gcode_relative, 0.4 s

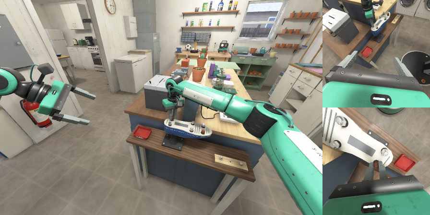R 681 6 193, 0 0 -100, -48 88 0, 15. L 470 324 373, 41 -64 -65, -91 -26 -32, 110. Base. Camera 143 12 617, 83 9 -55, 11 -99 0

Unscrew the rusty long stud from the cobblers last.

T1 G91 G1 X0.1 Y-1.0 Z0.1 A0.0 B0.0 C11.7 S30.3
